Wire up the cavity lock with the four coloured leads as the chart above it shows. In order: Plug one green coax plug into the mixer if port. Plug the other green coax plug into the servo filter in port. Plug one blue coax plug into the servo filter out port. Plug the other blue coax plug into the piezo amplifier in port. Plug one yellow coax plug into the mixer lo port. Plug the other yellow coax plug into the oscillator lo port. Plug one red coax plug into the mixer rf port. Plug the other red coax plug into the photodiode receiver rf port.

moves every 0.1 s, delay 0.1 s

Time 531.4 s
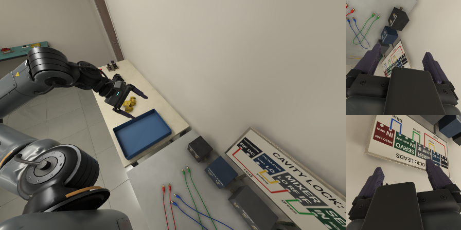C552 R618590194533578553406520528094e557555097 L460600336561579508544458579094e356568293 E555552

E491502
E468507
E435515
E403522
E378527
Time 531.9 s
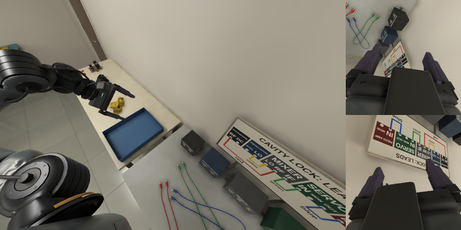C554 R623589216523578558403520512094e578554110 L442599329558579518530458586094e348567269 E545554

E367529
E370529
E388525
E418519
E453511
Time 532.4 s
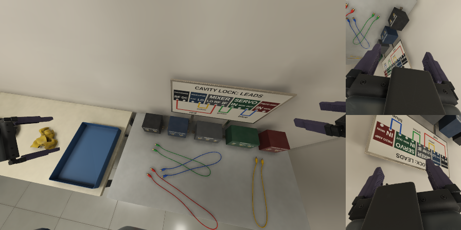C563 R605586301482578560417520449094e636552190 L393596276534579551470458586094e356564170 E507563

hold
hold
hold
hold
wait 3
R501502501500501501500
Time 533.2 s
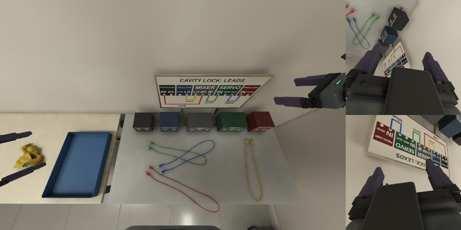C565 R596586313475578558423520440094e640551207 L389596265528579554460458582094e364564155 E500564

R502506502499504503500
R502511504498507506500
R503517505497509510500
R504522507495512513500e503519504
R503528509494515515500e501519506
